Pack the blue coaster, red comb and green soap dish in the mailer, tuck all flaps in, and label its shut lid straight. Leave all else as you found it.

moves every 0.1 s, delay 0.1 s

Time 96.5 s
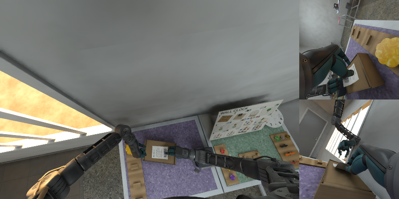C569 R525720247424564505439425526000t516540623i518550625m506545563r490543556e613628230 L489713250562579504495500600011t515472625i515435625m506457574r490460566e407634216 E489569

hold
hold
L507503500
L516506499
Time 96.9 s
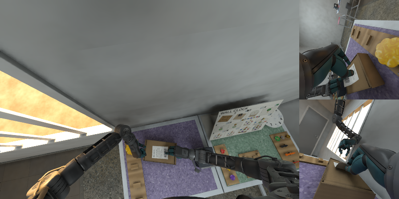C569 R525721247425566505437427526000t516540623i518550625m506545563r490543556e613628230 L489713250562579504495500600011t515472625i515435625m506457574r490460566e407634216 E489569

R501500500 L530511497
L537515497
L533519497
L522520498
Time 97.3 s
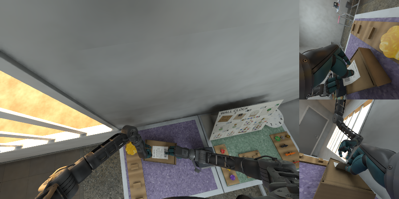C569 R525721247425566505437427526000t516540623i518550625m506545563r490543556e613628230 L500718249562579503495500600011t515472625i515435625m506457574r490460566e416637219 E489569

L511518499
Rt503509497i500490496 L505514500
Rt501503499i500497499
Rt500499500i500501500 L500506499500500501500t503501500
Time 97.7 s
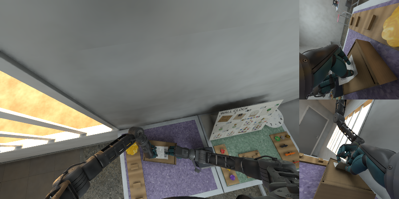C569 R525721247425566505437427526000t516540623i518550625m506545563r490543556e613628230 L507724249562578503495500600010t513471624i515434625m506457574r490460566e424639221 E489569

Rt500497500i500503500
Rt500495500i500505500 Lt504501500
Rt500487500i499515500m500499505r500498504 Lt505501501i500500501
Rt499485500i498513500m500498507r500497506 Lt506501501
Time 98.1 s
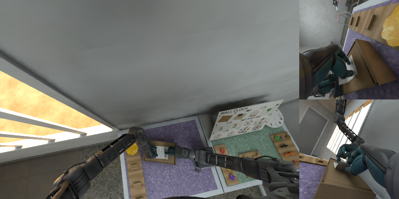C569 R527725245425566505437427525000t516537624i518553625m506545563r490543556e615632228 L509729247562578503495500600011t512471624i515435625m506457574r490460566e426643218 E489569

Rt500486500i498508500m500499507r500497507 Lt504497500i501502500
Rt500491500m500500502r500499505 Lt503493498i501507498m500500497r500500497
Rt501494501i499500500m500500502r500500504 Lt503494499i501506499
Rm500500502 Lt503497499i501504499m500500497r500500497
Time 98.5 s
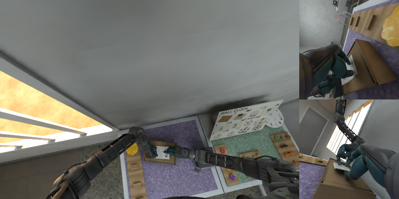C569 R527725245425566505437426525016t514523623i516565625m507543570r490540564e615632228 L509729247562578503495500600007t512468623i515435625m507457573r490460564e427643218 E489569

Rt502495501 Li500502500m500500497r500500497
Rt502496501m500500502 Lt502501501i500501500r500499498
Rm500500502 Lm500500499r500499500
Lt502502501m500500501
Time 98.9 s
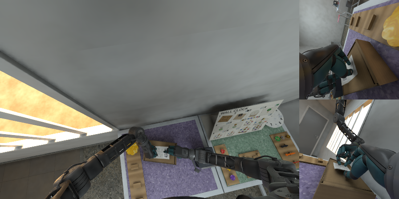C569 R527725245425566505437426525016t514523624i515565625m507543573r490540566e615632228 L509729247562578503495501600005t513466623i515436625m507456569r490459561e427643219 E489569

Rt502496501m500501501 Li500501500r500500502
Rt502496501 Lm500500502r500501502
Lt502503501i501500500
Rt502496501
Rt502497501 Lm499500501r500500501
hold
Lm500500501
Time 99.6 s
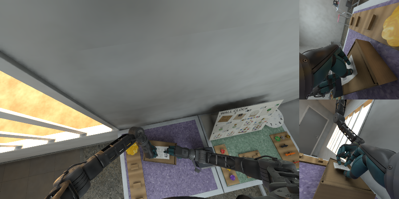C569 R527725245425566505437427525015t515524624i515565625m507544574r490540566e615632228 L509729247562578503495501600005t513466623i515435625m507457572r490460564e427643218 E489569

Li500500501
R503499500
R506498499t501497501
R512497498e507494504
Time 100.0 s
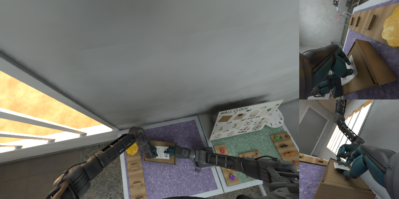C569 R528725245425566505437427525016t516523625i515565625m507544574r490540566e616631228 L509729247562578503495501600005t513467623i515436625m507457572r490460564e427643218 E489569

R518495498500500499500t500499500e510491504
R526495498501499498500t499502500e515487502 Li500499500r500500501
R531495496502498495500t499509499i500496500
R536496495505495488500 Lm500500501
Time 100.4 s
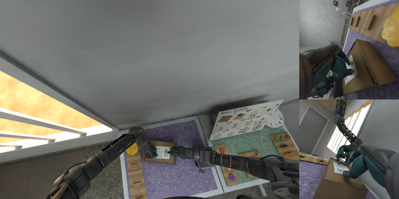C569 R535723244426567505436428525017t516522625i515565625m507544574r490540566e620628229 L509729247562578503495501600005t513467623i515436625m507457573r490460565e427643219 E489569

R539497496507493481500t499507499
R534499496507493482500t500504499i501496499
R524499497505494487500t500502500i500499500
R512500498502497493500t500503499i500495499
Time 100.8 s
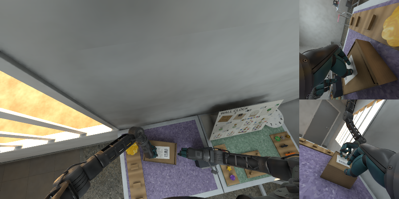C569 R552723242444583506418444512005t515532624i516560625m507544574r490540566e632614231 L509728247562578503495501600005t513467623i515435625m507457573r490460565e426643218 E489569

Rt500508497i501491497m500500497r500500497
Rt500500501i500502500m499500500r500500501
R500500500500500500500r500500501
Rt500496502m500500502
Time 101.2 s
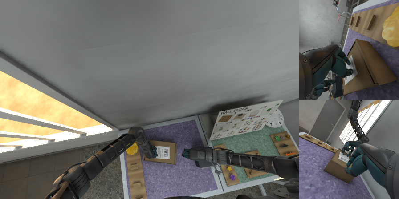C569 R554723242447585506416447510001t515535624i516557624m506544573r490540565e633613231 L509728247562578503495501600005t513467623i515435625m507457573r490460565e426643218 E489569

hold
R500501500
R500508501500499500500
R499517501
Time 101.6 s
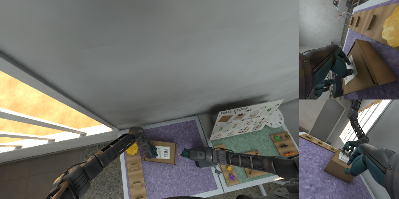C569 R554723242447585506416447510005t515533625i516561625m506544574r490540566e633613231 L509728247562578503495501600005t513467623i515435625m507457573r490460565e426643218 E489569

R496524501500498500500
R493526500500498500500 L501505499
R492519501 L506504499
R493511501 L513503498
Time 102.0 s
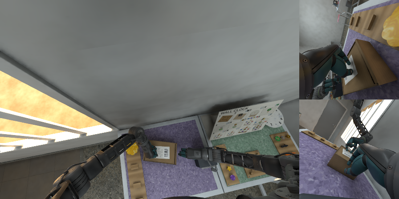C569 R551734242447584505416446507005t515533625i516561625m506544574r490540566e625622231 L509728247562579503495500600006t513467624i515436625m507457573r490460565e427643219 E489569

R497505500 L523503497
L529503496
L530503496
L530503495
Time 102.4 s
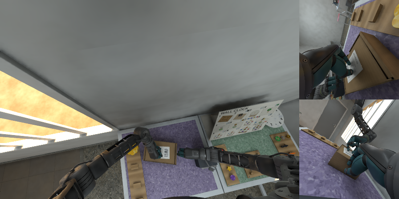C569 R550735242447585505416447507005t515533625i516561625m506544574r490540566e624624231 L518728246562579503495500600006t513468624i515437625m507457573r490460565e431644220 E489569

Ri499501501 L530503495
L529503495t502503500
L524503496
L518503497
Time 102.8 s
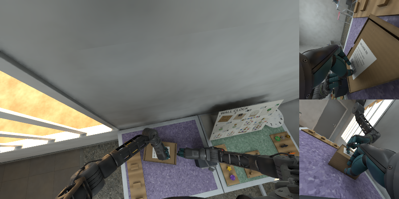C569 R550735242447585505416447507005t515533625i515561626m506544574r490540566e624624231 L531728244562579503495500600008t513469623i515437625m507457573r490460565e442644222 E489569

Ri500501500 L510503498
Lt502502501m500500501r500500501
Li500498500
Lt503503501
R501499500 L500501499
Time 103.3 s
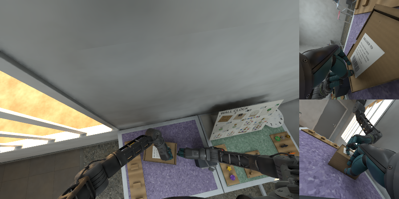C569 R550735242447585505416447507005t515533625i516561626m506544574r490540566e624624231 L533728244562579503495500600008t513470624i515436625m507457574r490460566e444644222 E489569

R502494500 L500495499i500498501
R504488500 L499486500t504503501
R507479500500501500500 L493475501500499499500t501501501i500501500e480500493
R511471499501504501500t500495500i500505500 L483469500500499498500t499506500i500495500
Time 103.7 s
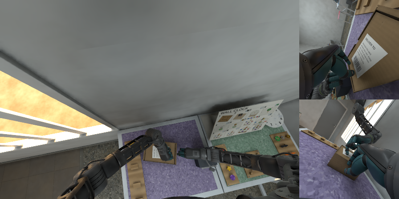C569 R549727244447585505416447508005t515533625i515561626m506544574r490540566e626615233 L531720246562579503495500600013t517473625i515434626m507457574r490460566e437640223 E489569

R513466496502510504500t500483500i500517500 L466473500500498496500t499510500i500489500
R514465496503516508500t500483500i500517500 L451481501500497495500
R514466496504521510500 L441486501500496494500t499505500
R515466496504524511500 L440486501500495493500
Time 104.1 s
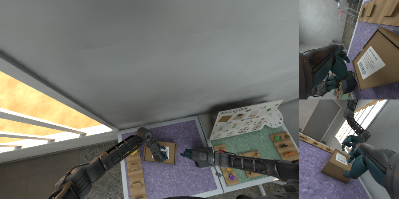C569 R556719242444582514420442517026t515519625i515576626m506544574r490540566e635611227 L520715244565576506491500600026t516481625i515425626m507457574r490460566e425643216 E489569

R516467495505525511500 L440486502500495493500
R516468496505524510500 L442487503501496493500
R513475497504520508500e504493489 L452490502501497494500e468486481
R509483499503514506500 L466493502500498496500e480490486
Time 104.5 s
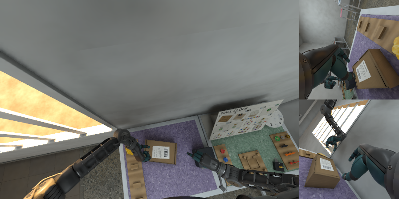C569 R561698243442570541442429540032t515514625i515580626m506544574r490540566e637599219 L491704248572569512484499599028t515483625i515423626m507457574r490460566e399631207 E489569

R505492500502507503500 L483496501
R502498500501503501500
hold
hold
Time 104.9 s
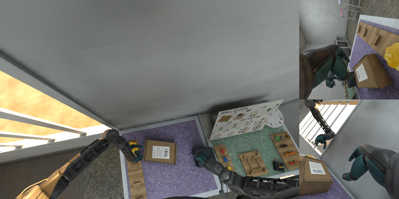C569 R563695243443567548449426543032t515514625i515580626m506544574r490540566e637599218 L484702248573567512483500599028t515483625i515423626m507457574r490460566e397630205 E489569

hold
hold
hold
hold
